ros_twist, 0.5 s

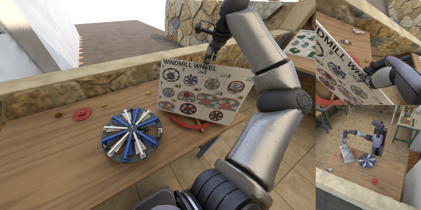R 441 -433 323, -18 18 -97, 69 -67 -26, 0, tips 13 34 104, 21 44 105, 5 44 105, -8 35 48. Base. Head -26 46. Camera 123 -38 538, 63 -30 -72, -43 -90 0

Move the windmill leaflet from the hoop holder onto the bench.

twist: {linear: {x: -0.006, y: 0.010, z: 0.164}, angular: {x: 0.00, y: 0.00, z: 0.00}}
gripper: {position: 0.000}
thumb: {thumb_x: 0.000, thumb_y: 0.000, thumb_z: 0.000}
index: {index_x: 0.000, index_y: 0.000, index_z: 0.000}
middle: {middle_x: 0.000, middle_y: 0.000, middle_z: 0.000}
ring: {ring_x: 0.000, ring_y: 0.002, ring_z: -0.002}
cmd_vel: {linear: {x: 0.000, y: 0.000}, angular: {z: 0.000}}
head: {pan: 0.00, tilt: 0.00}
